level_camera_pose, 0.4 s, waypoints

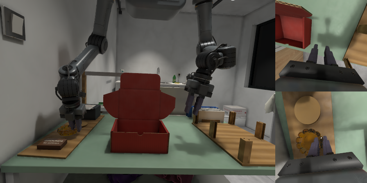R -273 264 637, -1 94 34, 100 0 3, 17. L 227 142 574, -21 98 3, 98 21 0, 24. Base. Camera 1100, 1 12 99, 100 -4 0
R432566409499594534600500503017 L557536393479598503598521500024 B500500500

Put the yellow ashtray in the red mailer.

R443549402498597523599499512000 L557536394479598503598521500024
